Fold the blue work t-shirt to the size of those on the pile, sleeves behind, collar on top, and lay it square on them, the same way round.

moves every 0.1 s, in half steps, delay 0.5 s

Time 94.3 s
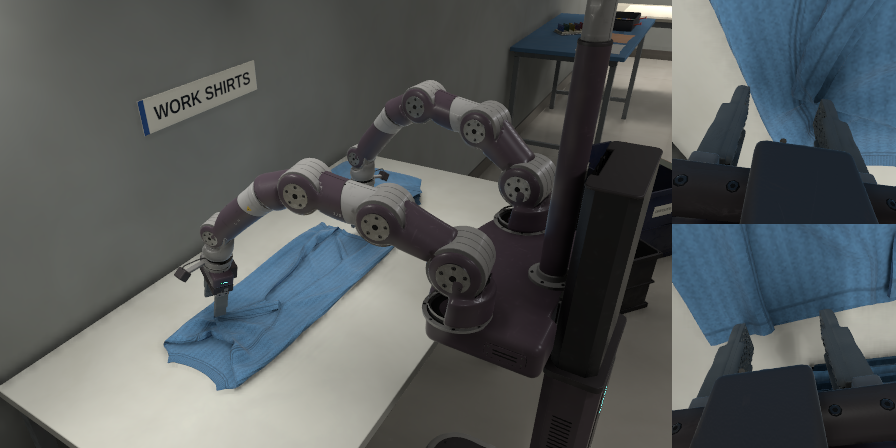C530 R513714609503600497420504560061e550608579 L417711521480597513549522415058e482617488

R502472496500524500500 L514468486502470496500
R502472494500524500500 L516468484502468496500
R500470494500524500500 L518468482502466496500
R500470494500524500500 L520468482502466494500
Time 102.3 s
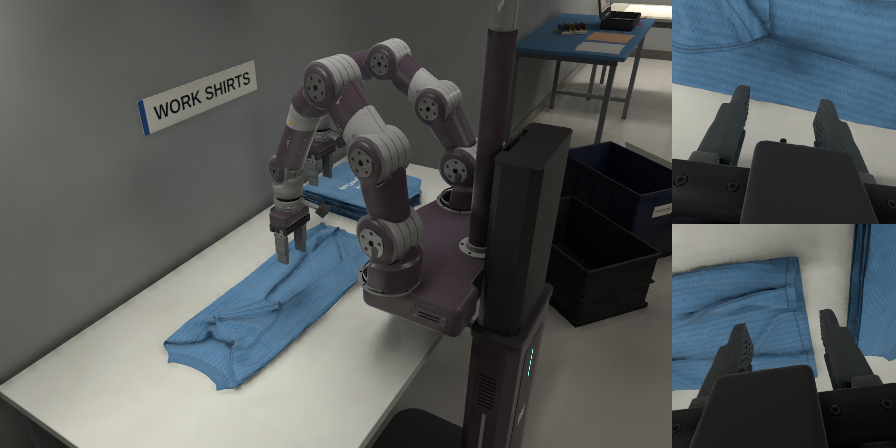C530 R482683628498600497555504583061e529587596 L467689538497600497556504583058e496575510

R500520498498500502500 L565524561
R500520498 L565524561500500500500
R500520498 L563522561
R500522498 L559522559
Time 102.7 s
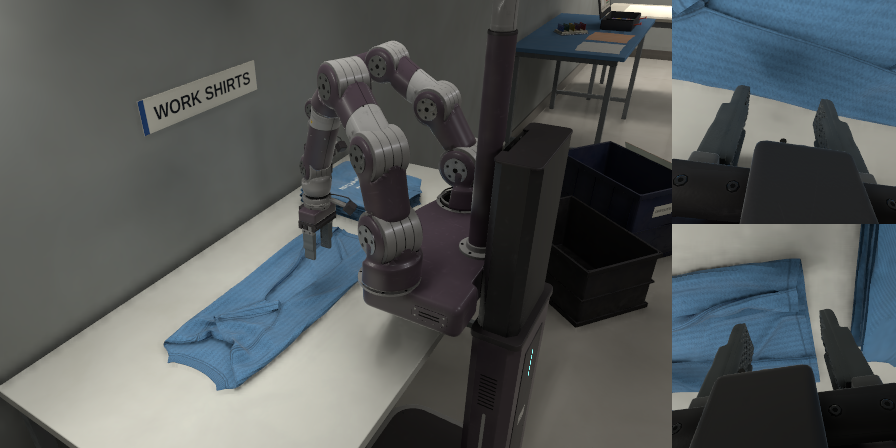C530 R482687628497600496555505583061e528589597 L483695551497600496555505583058e501578520

R500524498498500502500 L555522555500500500500
R500524498 L553522553
R500524498 L549520551
R500526496498500502500 L545518549
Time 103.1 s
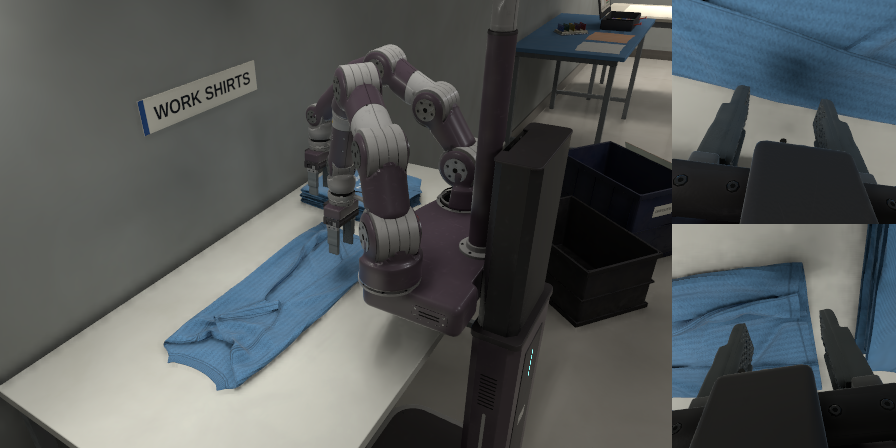C530 R481692628496600494555507583061e527591599 L497701565496600495555507583058e508584531

R500526496 L541518545500500500500
R500526498 L539518541
R500528498 L535518540
R500526498498500502500 L530518536500500500500
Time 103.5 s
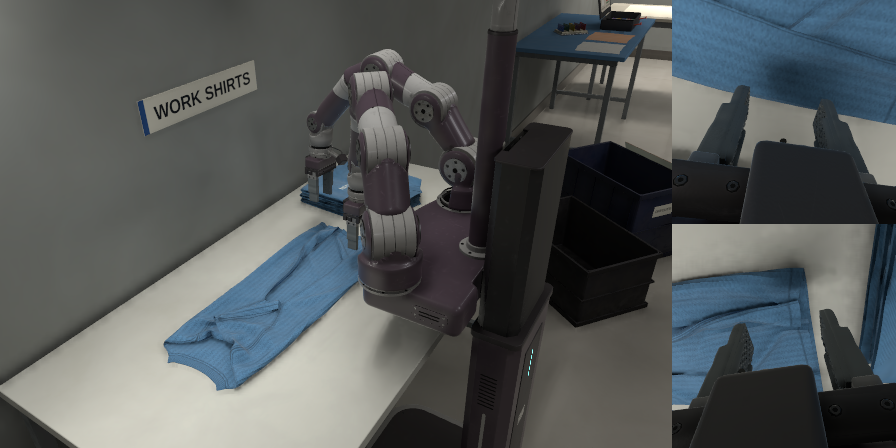C530 R481698629496600493555508583061e525595601 L509706577495600494555508583058e515591541

R500526496 L524516530
R502526496 L522514526
R500524498 L520514522
R500524498500500502500 L516514518500500500500
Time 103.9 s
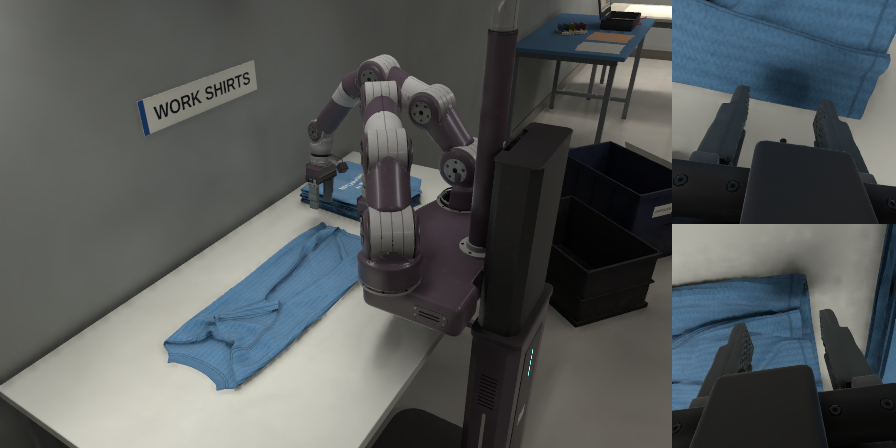C530 R481703628495600492555509583061e524598602 L517710586495600493555509583058e520598548

R500522498 L514512514
R500520498 L512510512
R502520496498500500500 L508510510500500500500
R500496498500500500500 L500498498500500500500
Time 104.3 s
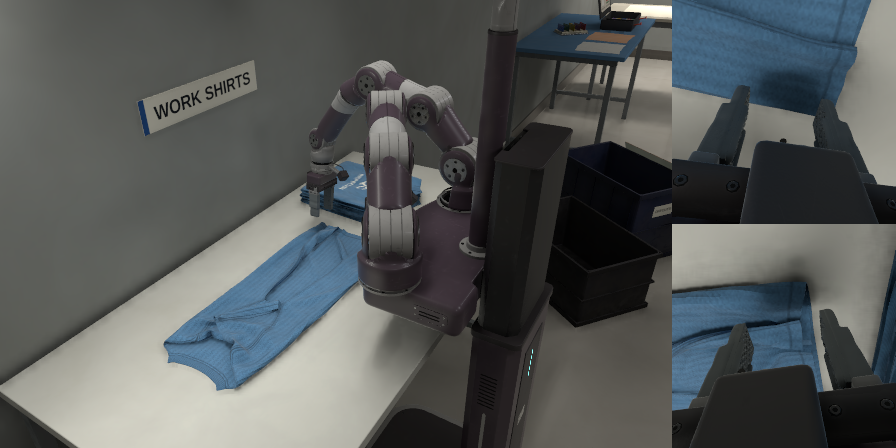C530 R481710628494599491555511583061e522602604 L523714594495600492555509583058e524605552

hold
hold
hold
hold
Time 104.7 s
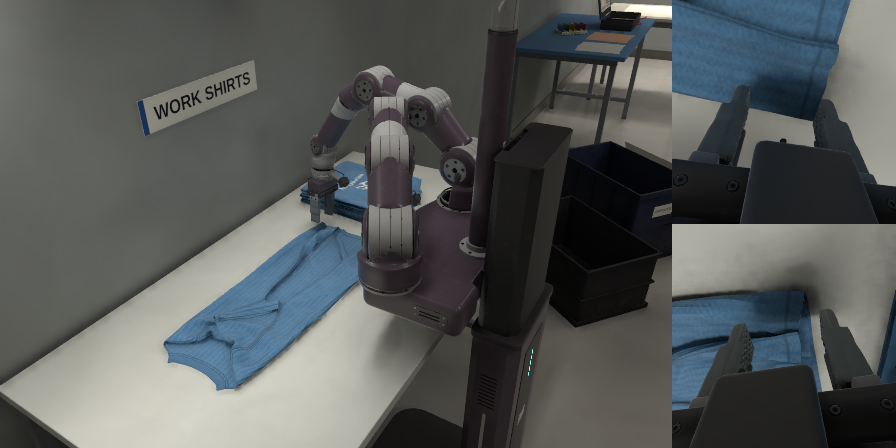C530 R481715629494599491555511583061e521606606 L526717597495600492555510583058e526609555

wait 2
L500498496 B500499501
B499498503
R502498498500502500500 L500498496500502500500 B499497504
L500498494 B499496504
R502498498500502500500 L498498494500502500500 B498496505
R502498498500502500500 L498498494500504500500 B498495506
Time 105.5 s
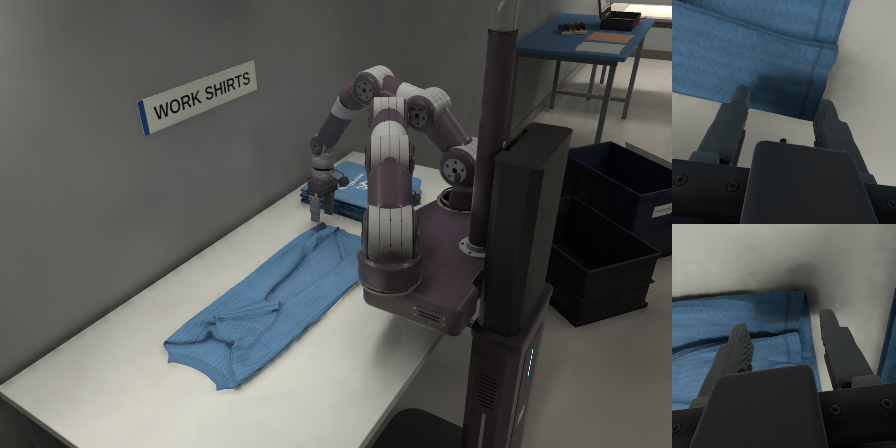C530 R481715629493599491555511582061e521606606 L525717598495600492555510583058e525609555

R502498498502504500500 L498498492 B498494507
R502498500502504500500 L498498494502502500500 B497493508
R502498500500504500500 L498498494502504500500 B497493510
R504498498500504500500 L498498492500504500500 B497492511
